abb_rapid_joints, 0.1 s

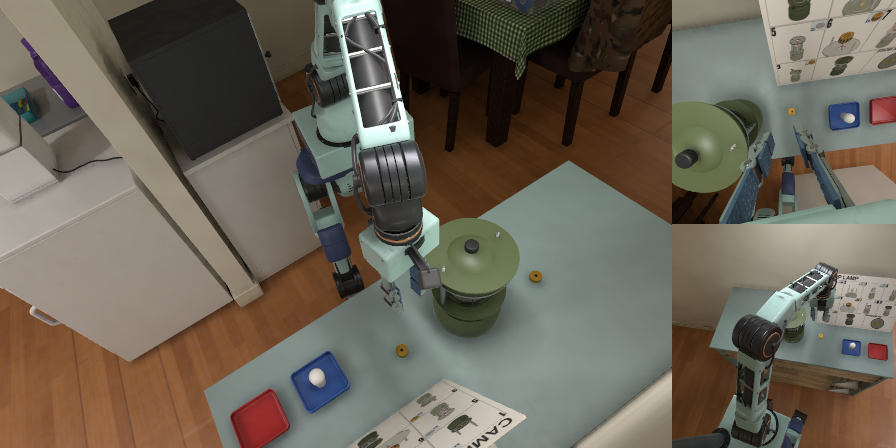R joints -4 30 -17 84 9 68 -32, 566 -82 1086, 1 -1 -100, 29 -96 1, 36. Torso joints 394. Base. Camera 878 -192 1706, -63 7 -77, 34 92 -20
MoveAbsJ [-3.5,29.7,-17.2,83.7,8.7,67.5,-31.6], vmax, fine, tool0;
g_MoveTo 36.5;
Set_torso [393.6];
Set_base [0.0,0.0,0.0];

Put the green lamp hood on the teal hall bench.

MoveAbsJ [-4.5,26.2,-13.3,81.9,5.4,72.1,-43.8], vmax, fine, tool0;
Set_base [-0.1,0.2,0.0];
